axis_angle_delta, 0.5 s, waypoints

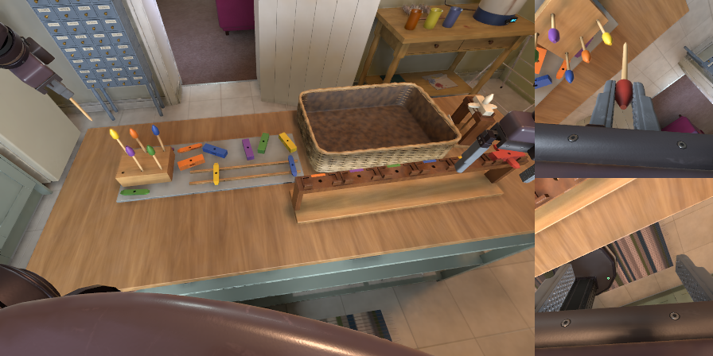R 495 -362 1176, 0 0 -100, 0 -100 0, 110. L 499 581 1222, 41 18 -89, 38 86 35, 17. Base. Head 12 54. Camera 126 18 1543, 57 12 -81, 21 -98 0

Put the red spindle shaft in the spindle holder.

right position: 0.2 -0.3 -0.2; rotation: 0.85 0.53 -0.03 0.2
left position: 0.2 -0.3 0.1; rotation: 0.92 0.38 0.11 0.1; gripper: 0.0
base: 3.9 -8.1 -5.1
